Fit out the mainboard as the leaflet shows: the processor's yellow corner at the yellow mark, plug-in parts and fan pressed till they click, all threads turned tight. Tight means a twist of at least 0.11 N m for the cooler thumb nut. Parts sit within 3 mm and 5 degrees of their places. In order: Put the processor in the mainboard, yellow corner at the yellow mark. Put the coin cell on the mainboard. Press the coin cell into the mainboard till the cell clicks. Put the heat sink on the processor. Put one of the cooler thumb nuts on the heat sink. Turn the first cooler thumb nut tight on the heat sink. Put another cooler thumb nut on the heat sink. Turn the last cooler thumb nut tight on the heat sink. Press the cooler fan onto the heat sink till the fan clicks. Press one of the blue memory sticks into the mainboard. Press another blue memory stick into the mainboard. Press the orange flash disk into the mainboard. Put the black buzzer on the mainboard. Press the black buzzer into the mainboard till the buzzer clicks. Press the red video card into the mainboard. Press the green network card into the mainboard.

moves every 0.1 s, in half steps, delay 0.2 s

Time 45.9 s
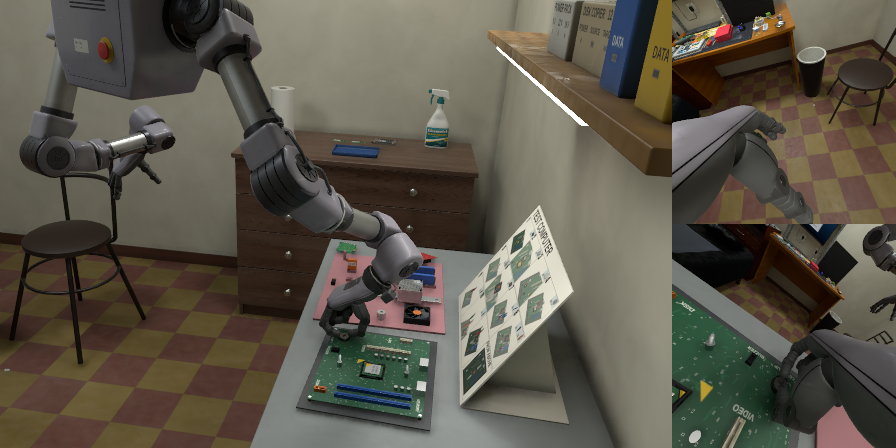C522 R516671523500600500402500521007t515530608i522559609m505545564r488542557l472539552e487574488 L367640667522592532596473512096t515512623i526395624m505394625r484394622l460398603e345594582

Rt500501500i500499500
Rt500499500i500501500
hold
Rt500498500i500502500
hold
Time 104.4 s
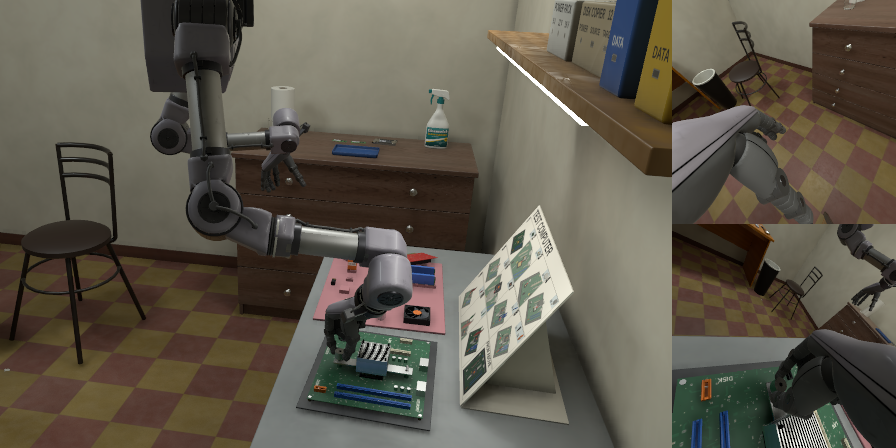C522 R514662497500600500450500587005t514532624i522561626m505543571r489540563l473538557e454587488 L476640684538592507576473441096t515512623i526395624m505394625r484394622l460398603e400594639

R503498497500592498500m500500497r500500497l500500498
R503498497500590498500
R503498497500592498500i499484495m500500497r500501497l500501498
R501498496500592498500
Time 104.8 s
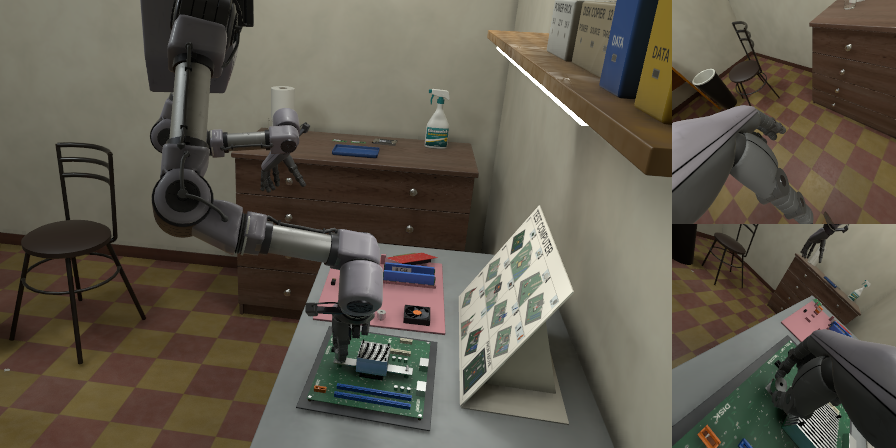C522 R514662497499600499510501600005t514532624i522561626m505543567r489540559l473538555e441579477 L476640684538592507576473441096t515512623i526395624m505394625r484394622l460398603e400594639

R501500496500590498500
R501500494500590498500m500501498r500501499l500501498
R499500496499590498500
R499500496498592500500
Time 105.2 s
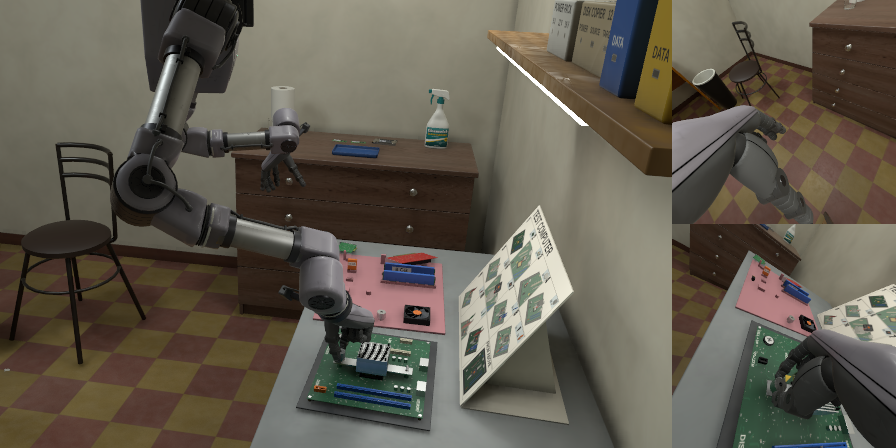C522 R514662496499600500568500573005t514532624i522561626m505543565r488541557l473539553e427575476 L476640684538592507576473441096t515512623i526395624m505394625r484394622l460398603e400594639

R499500496498594500500t503513496i499484494m500501499r500501499l500501499
R499500496498592500500
R499500498498590500500
R499500498498590500500t502512496i499486494
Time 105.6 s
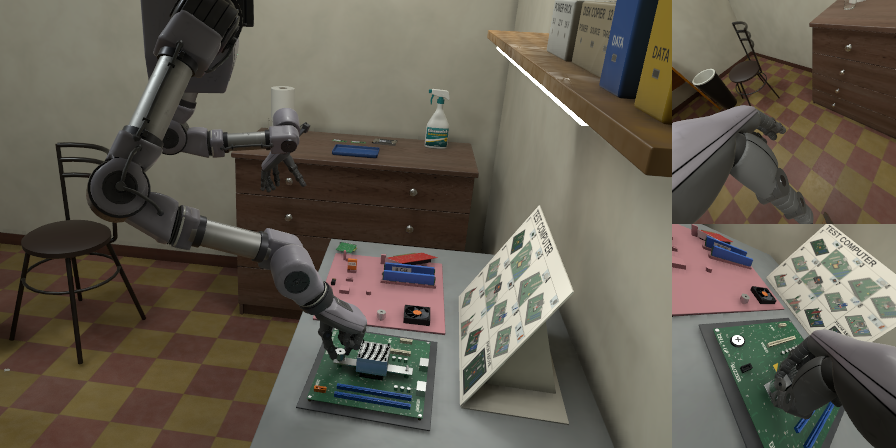C522 R514662496499600501599501517006t515532624i522561626m505545563r488542556l472540551e415583491 L476640684538592507576473441096t515512623i526395624m505394625r484394622l460398603e400594639

R499500498498590500500t502511497i499487495
R499500498498590500500t502512496i499486495
R499498498498592500500t502511497i499488496
R499498498498592500500t502507498i499493498
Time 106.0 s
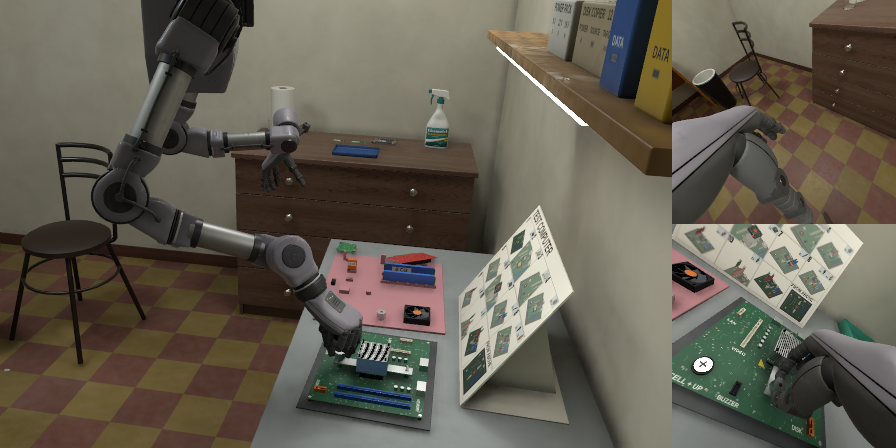C522 R514662496500600501589501455006t515531624i522560626m505545563r488543556l472540551e414591509 L476640684538592507576473441096t515512623i526395624m505394625r484394622l460398603e400594639

R498500500498590501500m500500501r500500501
R500500500498590501500l500499501
R500500500498590501500m500499502
R500500500500590502500r500500501
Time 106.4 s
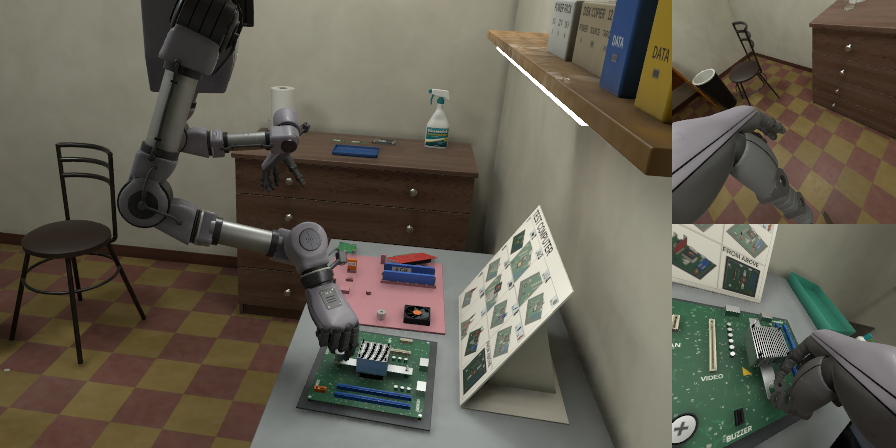C522 R513662496500600501543500410007t515530624i522560626m505545563r488543556l472540551e424597523 L476640684538592507576473441096t515512623i526395624m505394625r484394622l460398603e400594639

R500500500500590502500t501510497i499492497
R500500500500590502500t502512497i499490497m500500499r500500499
R502500500500588502500t502513496i499489496l500501499
R502500500500572502500t503514496i499488496
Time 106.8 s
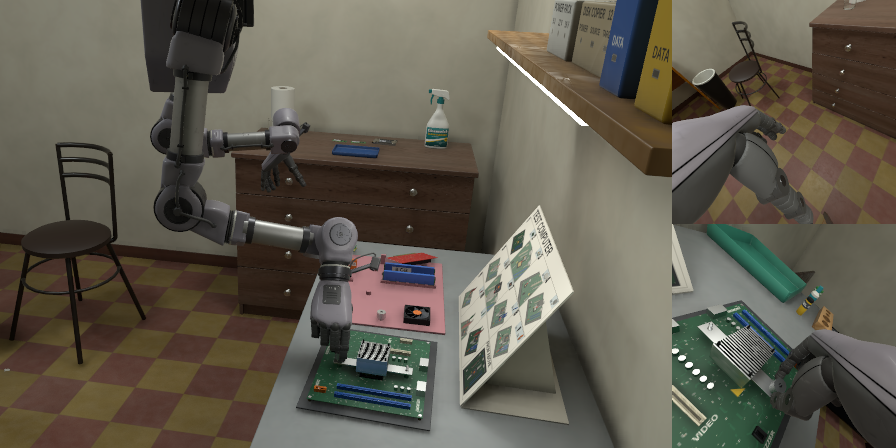C522 R513662497500600500480500402007t515530624i522560626m505544565r488543557l472539552e439601528 L476640684538592507576473441096t515512623i526395624m505394625r484394622l460398603e400594639

R500498500500554500500t503516496i499486495m500501499
R500498498500530500500
Rt504515496
hold
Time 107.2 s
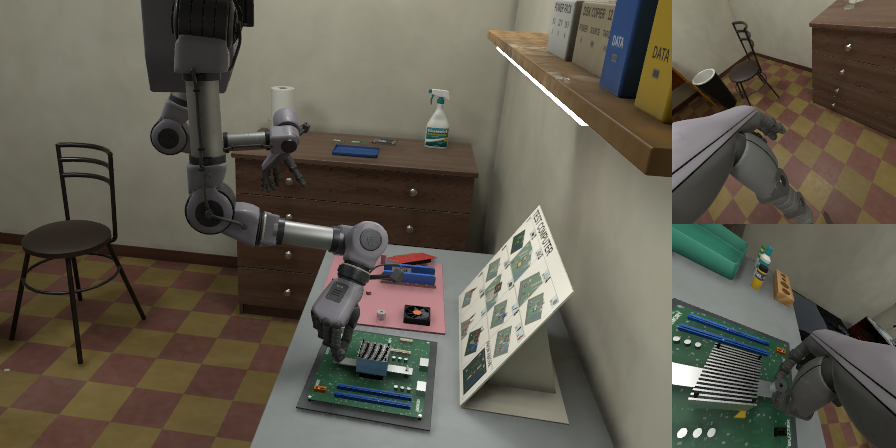C522 R513662497501600499438500422006t514531624i522560626m505545563r488543556l472540551e449601527 L476640684538592507576473441096t515512623i526395624m505394625r484394622l460398603e400594639

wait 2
Rt503511497i499490496
Rt501504499i500497499
Rt500499500i500501500
hold
R500500500i500501500
Rt501500500i500501500
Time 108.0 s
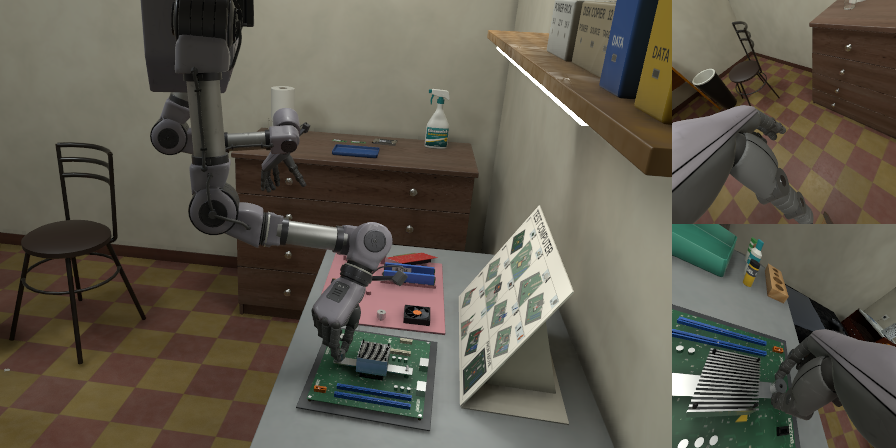C522 R514662497500600500437500422010t514529625i522561626m505545563r488543556l472540551e450601527 L476640684538592507576473441096t515512623i526395624m505394625r484394622l460398603e400594639

Rt500498500i500503500
Rt500496500i500504500
hold
Rt501499500i500503500m500499504r500499504l500499503
R500500500502496500500t501501500m500498507r500498506l500499504
R500494500502478500500m500498507r500497507l500499504
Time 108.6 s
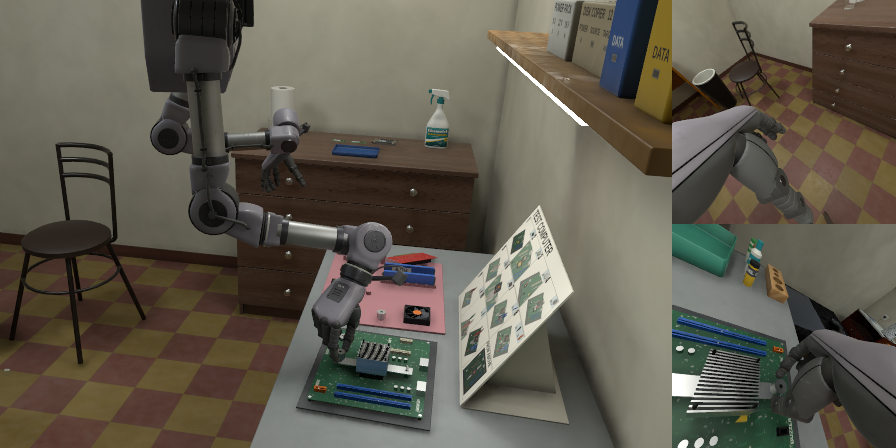C522 R513662497500600500437500422015t514525625i522565626m505545564r488542557l472540551e450601527 L476640684538592507576473441096t515512623i526395624m505394625r484394622l460398603e400594639

R499490498500452500500m500500506r500499505l500499504
R499488498500422500500m500500505r500500504l500499504
R497488497500398500500l500499504
R499488496500386498500r500500502
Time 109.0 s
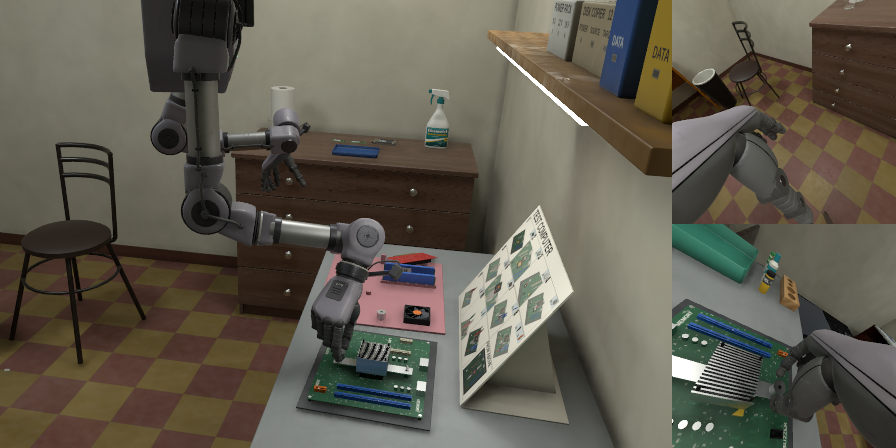C522 R514660497500600501464500407014t514526625i522566626m505544572r489540564l473539557e442601528 L476640684538592507576473441096t515512623i526395624m505394625r484394622l460398603e400594639

R499492496500384498500l500499501
R501494496499382498500
R502498499500382498500
R502500499500384498500
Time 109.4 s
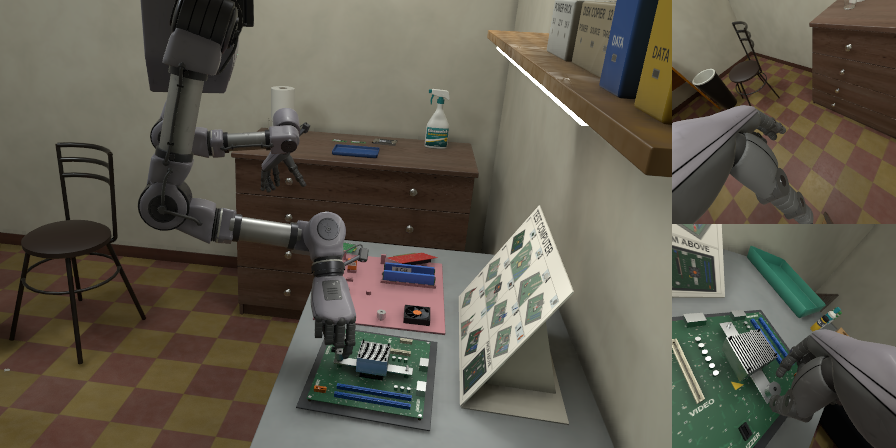C522 R513659496499600500544500410014t514526625i522566626m505543574r489540566l473538559e422597521 L476640684538592507576473441096t515512623i526395624m505394625r484394622l460398603e400594639

R502498499502382499500
R502498499502384499500
R504498499502382499500
R504498499502390499500
